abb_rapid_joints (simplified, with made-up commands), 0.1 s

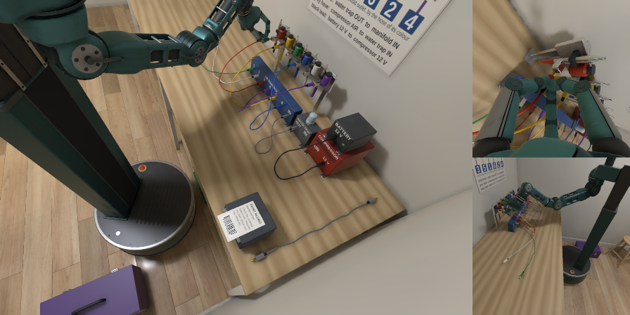R joints -54 63 61 12 -89 81, 531 542 943, 72 20 -67, 60 -66 45, 0, tips 0 -10 149, 0 0 144, -10 6 150. Torso joints 506. Base. Camera 441 -419 1432, 3 55 -84, 99 9 9
MoveAbsJ [-53.9,62.5,61.0,11.9,-88.6,81.1], v10, fine, tool0;
g_MoveTo 0.0;
Set_thumb [0.0,-10.3,148.7];
Set_index [0.4,0.2,144.1];
Set_middle [-9.5,5.5,149.6];
Set_torso [506.0];
Set_base [0.0,0.0,0.0];

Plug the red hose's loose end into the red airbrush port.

MoveAbsJ [-53.6,63.4,58.8,12.2,-87.4,80.6], v100, fine, tool0;
g_MoveTo 35.5;
Set_thumb [-1.0,16.7,129.7];
Set_index [-25.0,-14.4,116.6];
Set_middle [29.5,-13.5,106.6];
